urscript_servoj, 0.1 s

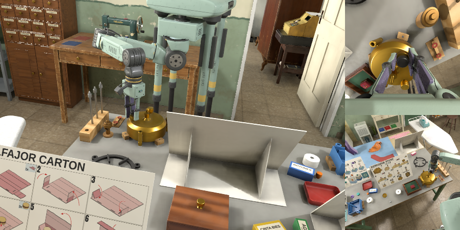R joints 62 103 -80 118 -75 92 80, 646 -7 900, 0 0 -100, -39 -92 0, 28. Torso joints 619. Base. Camera 1593 509 1485, -83 -30 -47, -38 92 7
servoj([1.0777, 1.7907, -1.4042, 2.0538, -1.3004, 1.6098, 1.4004])
rq_move(196)
set_torso([0.619])
set_base([0.000, 0.000, 0.0000])

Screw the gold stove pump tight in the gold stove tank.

servoj([1.0847, 1.8385, -1.4289, 2.0538, -1.2716, 1.5666, 1.8946])
rq_move(217)
set_torso([0.618])
